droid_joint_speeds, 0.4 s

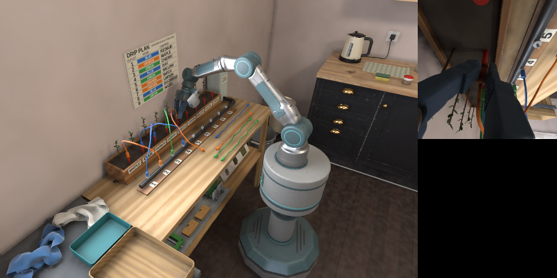R joints 19 41 76 32 63 -92, 695 -109 145, 21 43 -88, -85 52 5, 12. Torso joints 92. Base. Camera 170 1177 1001, 21 -78 -60, -97 -25 -1

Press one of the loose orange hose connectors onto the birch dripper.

[0.00, 0.03, 0.02, 0.01, -0.04, -0.03, 1.00, 0.000, 0.000, 0.000, 0.000]
